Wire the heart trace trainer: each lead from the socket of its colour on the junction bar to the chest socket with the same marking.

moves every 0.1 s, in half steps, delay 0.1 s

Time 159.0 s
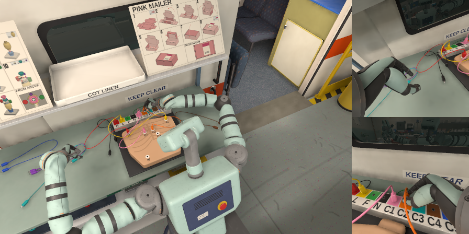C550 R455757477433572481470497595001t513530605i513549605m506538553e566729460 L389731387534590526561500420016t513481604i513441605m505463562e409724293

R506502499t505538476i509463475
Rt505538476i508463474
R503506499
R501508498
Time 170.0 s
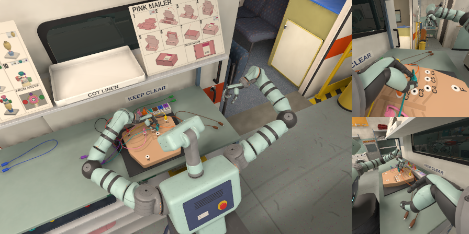C550 R573727461471564429408500538016t513519604i513559605m505537562e636718419 L475752438559573466447504416002t511472604i513452606m506462553e403746373

Lt502490498i502512496
L499496497t502489497
Li501513496
hold
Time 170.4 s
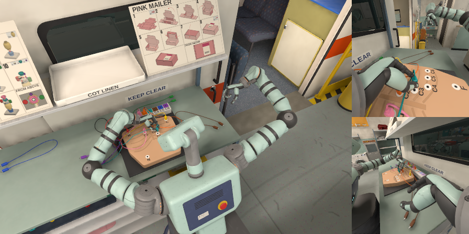C550 R573727461471564429408500538016t513519604i513559605m505537562e636718419 L475753438559573465446504416003t511473605i514453606m506462553e403746373

hold
hold
hold
L498498496
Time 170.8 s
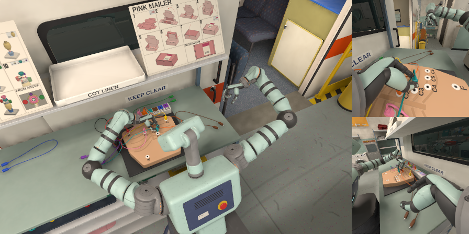C550 R573727461471564429408500538016t513519604i513559605m505537562e636718419 L475752438559573465446504416003t511473605i514453606m506462553e403746373

hold
hold
L498502499490500501500
L499508502483500503500
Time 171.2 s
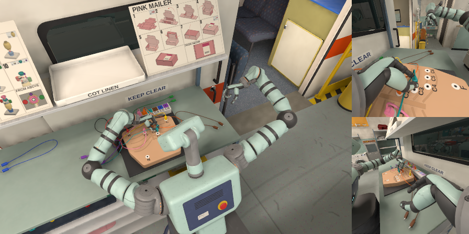C550 R573727461471564429408500538016t513519604i513559605m505537562e636718419 L475753438559572463446501416003t511473605i514453606m506462553e403746374

L500510500488500504500
L499508497
L499508497t503486496i502515494
L498508499t503484495i502517493
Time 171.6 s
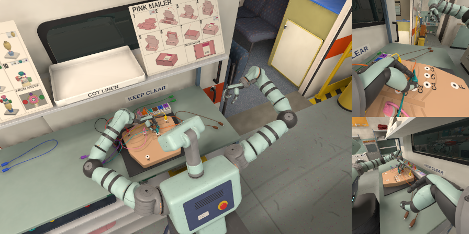C550 R573727461471564429408500538016t513519604i513559605m505537562e636718420 L475755438558571459446496416003t511473605i515453606m506462553e404746375

L498508499t503481494i502519492
L498508499t503479492i501521490
L497506498t504477491i502523489
Lt505475490i504525488
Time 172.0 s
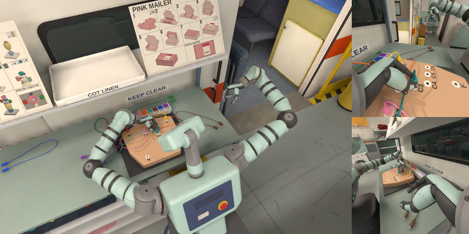C550 R573727461471564429408500538016t513519604i513559605m505537562e636718420 L475756438558571459446496416003t511473605i515454606m506462553e404747375

hold
Lt505475490
hold
Lt506468485i507531482
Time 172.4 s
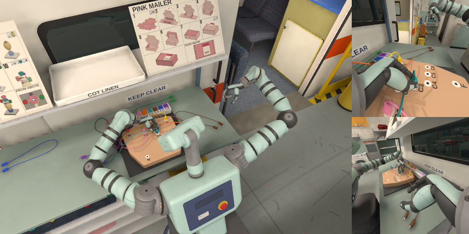C550 R573727461471564429408500538016t513519604i513559605m505537562e636718420 L475756439558571459446496416003t511473605i513454606m506462553e404747375

L499504497t508459476i510539472
Lt508458475i510539471
L497506498
L497508498i510540470e500500500
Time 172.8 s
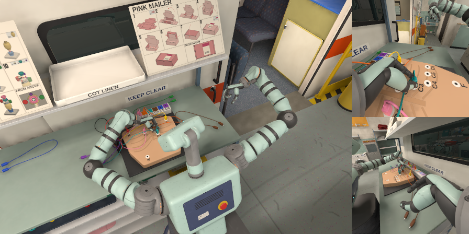C550 R573727461471564429408500538016t513519604i513559605m505537562e636718420 L475757438558571459446496416002t510472604i514454606m506462553e404747375

L498510496
L498512496
L497512498
L497512498
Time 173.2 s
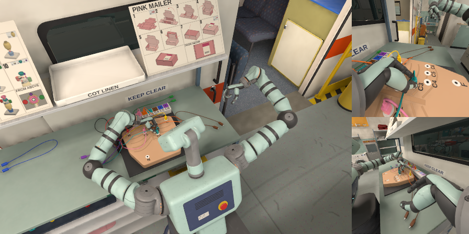C550 R573727461471564429408500538016t513519604i513559605m505537562e636718420 L475758438558571459446496416001t509472604i514454606m506462553e403747374

L497510498
hold
hold
L498504496
L498498496t508464481i507534477m500501501
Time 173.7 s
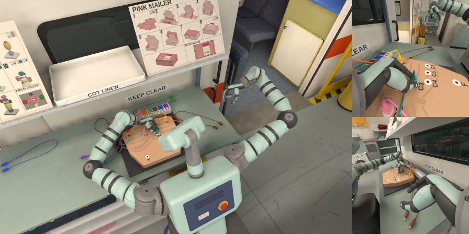C550 R573727461471564429408500538016t513519604i513559605m505537562e636718420 L475758438558571459446496416001t510472604i514454606m506462553e403747374

L497496498t505483493i502514492m500502505
L497494498t504503500i499492499m500501506
L492482497t503509500i499487499m500502506
L490468493t504510500i500487499m500502505
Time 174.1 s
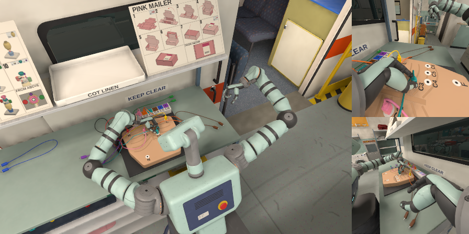C550 R573727462471564429408500538016t513519604i513559605m505537562e636718420 L475757438558571459446495416004t511473604i513450605m506463557e403747374

L508458467t502509500i500488499m500501505
L528454437t501503500i500496500
L536466425i500500501m500498502
L537480431t499499500i500503501m500499500
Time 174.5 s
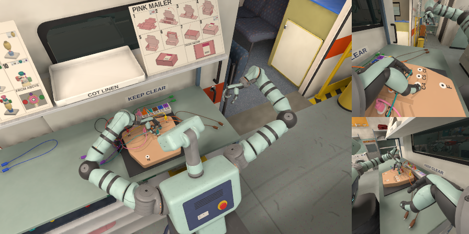C550 R573727461471564429408500538016t513519604i513559605m505537562e636718419 L478749430558571460447496416018t513481604i512438605m506465563e401742371

L529486450
L517492471
L505496489
hold
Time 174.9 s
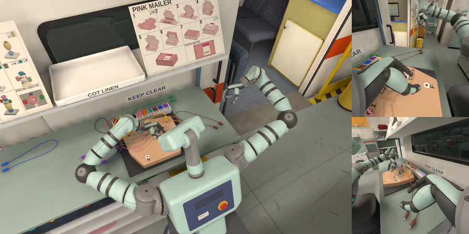C550 R573726461471564429408500538016t513519604i513559605m505537562e636718419 L483747421558571460447496416016t513481604i513441605m506464563e399740366

hold
L499498497
B500499500
B500490500
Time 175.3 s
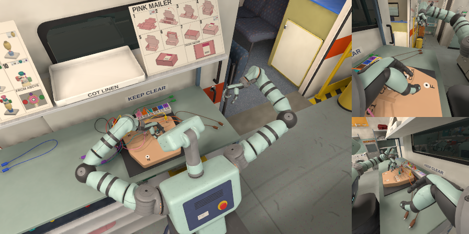C550 R573727461471564429408500538016t513519604i513559605m505537562e636718419 L483747421558571459446496416016t513481604i513441605m506464563e399740366

B500475500
B499462500
B499456500
B499458500
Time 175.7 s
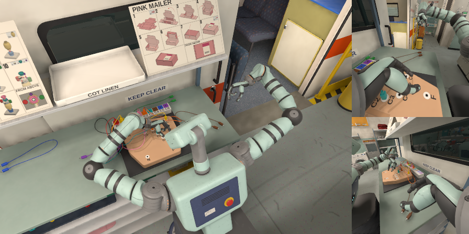C550 R584727466471564429408500538016t513519604i513559605m505537562e644718423 L493747426558570459446496416016t513481604i513441605m506464563e408740370

B499469500
B500485500
hold
hold
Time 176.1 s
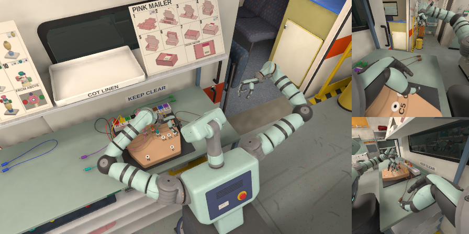C550 R595727471470564429408500538016t513519604i513559605m505537562e657718429 L505747431558571459446495416016t513481604i513441605m506464563e420740375

hold
hold
hold
hold
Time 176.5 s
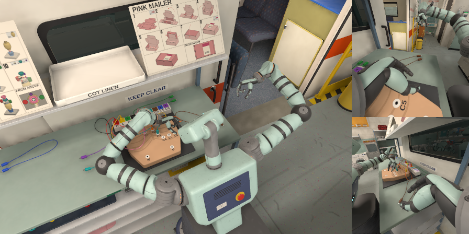C550 R594727471471564429408500538016t513519604i513559605m505537562e656718429 L504747431558571459446496416016t513481604i513441605m506464563e420740376

hold
L500502514491496496500
L504504537481490492500
L505506568470480492500
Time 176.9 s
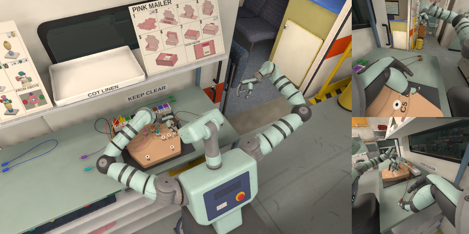C550 R594726471471564429408500538016t513519604i513559605m505537562e656718429 L504748433560567457448492415016t513481604i513441605m506464563e421740377

L500506597464472493500
L493504611469468499500
L485500615477466506500
L477496617484464513500
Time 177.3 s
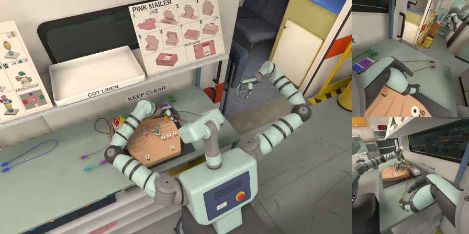C550 R594727471471564429408500538016t513519604i513559605m505537562e656718429 L503749455571554456465473410016t513481604i513441605m506464563e427740389

L469494614492462519500
L464494611499460523500
L459496607507460526500
L454502604516460530500e554470539
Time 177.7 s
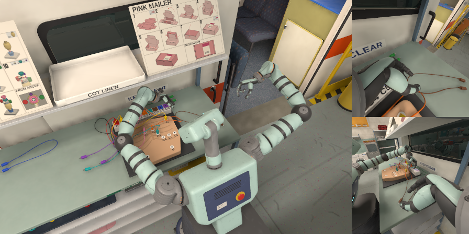C550 R594727471471564429408500538016t513519604i513559605m505537562e656718429 L496749481573562472495464407016t513481604i513441605m506464563e439733401

L451510597521460533500e548478530
L452522581525462534500e533488522
L459538569530466535500
L476550556529474529500
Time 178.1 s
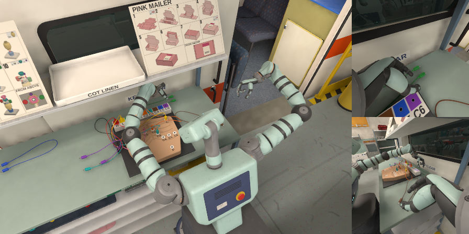C550 R594727471471564429408500538016t513519604i513559605m505537562e657718429 L486754502560580501528481406016t513481604i513441605m506464563e448728407

L494556544523480523500
L504542529516488516500
L507522514509496508500
L503508502
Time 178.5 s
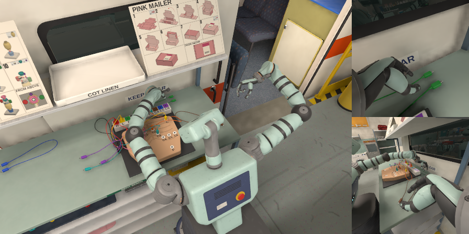C550 R594727471471564429408500538016t513519604i513559605m505537562e657718429 L485765512546587519540499408016t513481604i513441605m506464563e452731410

hold
L501498496
hold
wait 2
L512510508
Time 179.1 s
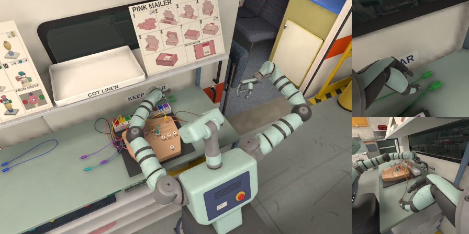C550 R594727471471564429408500538016t513519604i513559605m505537562e657718429 L485765512546587520540500408016t513481604i513441605m506464563e452731410

L523522520
L531530526
L533530527
L524520518
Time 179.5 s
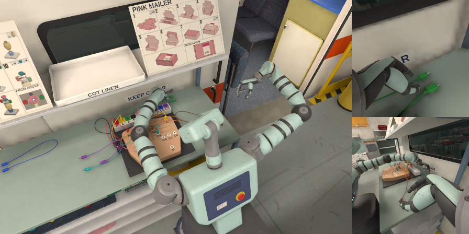C550 R594727471471564429408500538016t513519604i513559605m505537562e657718429 L489770516546587519540499408016t513481604i513441605m506464563e458735414

L513510506503498499500
L504502498
L501498496
hold
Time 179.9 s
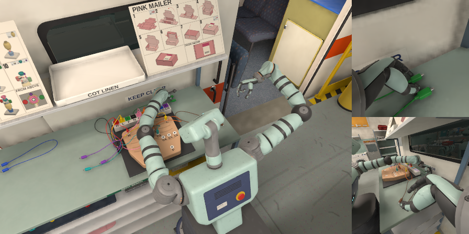C550 R594727471471564429408500538016t513519604i513559605m505537562e657718429 L493773519546586521541500409015t513480604i513441605m506464563e463737416

hold
Lt500497500i500505500
hold
Lt500496500i500506500
Lt500496500i500506500
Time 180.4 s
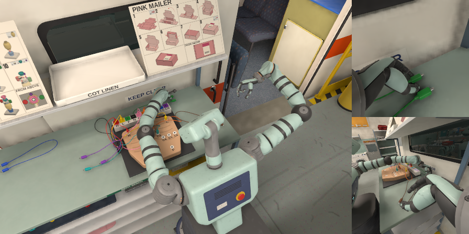C550 R594727471471564429408500538016t513519604i513559605m505537562e657718429 L493773520546586521541500409013t513479604i513444606m506464563e463737416

Li501506500
Lt500497501i501506500
Lt500497500i501507499
Lt499496500i500506500
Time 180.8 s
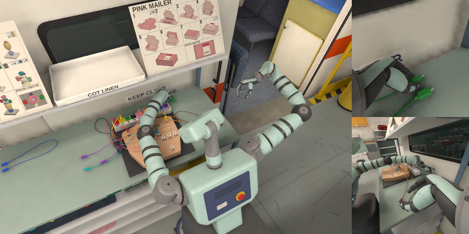C550 R594727471471564429408500538016t513519604i513559605m505537562e657718429 L493773520546586521541500409006t513475604i513450606m506464563e463737416

Lt500498499i500502499
Lt500490497i501510496m500500498
Lt501482493i503518491m500500497
Lt502476491i504522489
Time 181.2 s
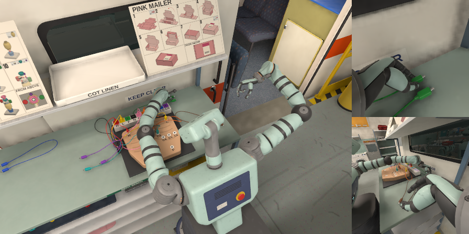C550 R594727471471564429408500538016t513519604i513559605m505537562e657718429 L493773520546586521541500409004t513474604i513453606m506464562e463737416

Lt502477491m500500497
Lt502480493i500519491m500500497
Lt503478491i502521489
Lm500500497
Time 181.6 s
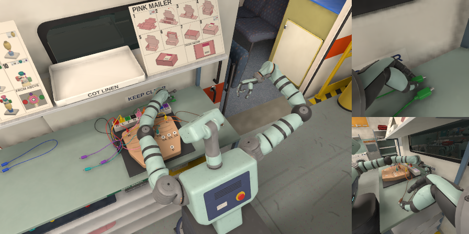C550 R594727471471564429408500538016t513519604i513559605m505537562e657718429 L493773520546586521541500409002t513473604i515453605m506464559e463737416

hold
L501490491t503480492i504520490m500500497
L505468482t502486496i502513495
L511436469t502490497i502509496m500500498
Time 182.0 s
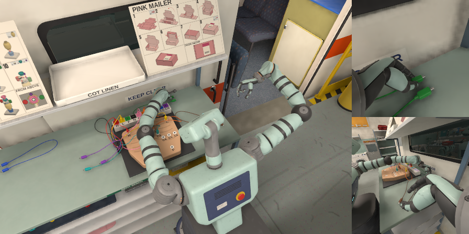C550 R594727471471564429408500538016t513519604i513559605m505537562e657718429 L493773519546586521541500409002t513473604i514453605m506464556e463737416

L515404457m500499498e478442483
L514388458t502488496i502512495e490436483
L509392472t501486495i502515494e507448490
L505414486
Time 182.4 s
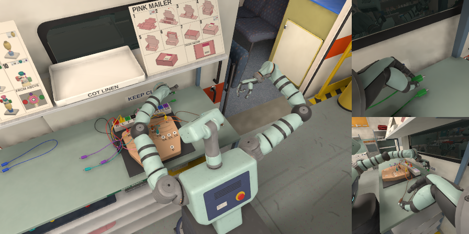C550 R594726471471564429408500538016t513519604i513559605m505537562e657718429 L496752512546586521541501409003t514473604i514452605m506463553e458722411

L502444494t501491497i502510496
L501470496
L498486496
Lt501490497i501510497
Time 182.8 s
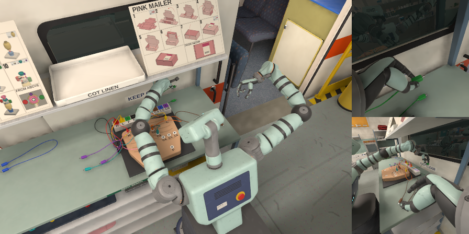C550 R594727471471564429408500538016t513519604i513559605m505537562e657718429 L496742511546586521541500409003t513473604i514453605m506463553e460719411

hold
hold
hold
hold
